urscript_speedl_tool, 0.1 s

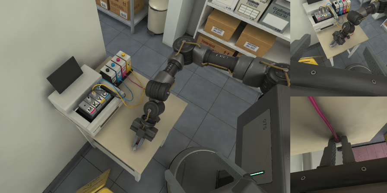R -7 885 227, -36 74 -57, 85 0 -53, 14. L 120 413 62, -34 61 72, 93 14 33, 110. Camera 902, 3 88 48, 100 -4 0

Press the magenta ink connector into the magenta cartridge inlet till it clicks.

speedl(in_tool([-0.115, -0.065, -0.115, 0.29, 0.05, -0.63]), a=5) # right
rq_move(254) # right
speedl(in_tool([0.000, 0.000, 0.000, 0.00, 0.00, 0.00]), a=5) # left
rq_move(0) # left
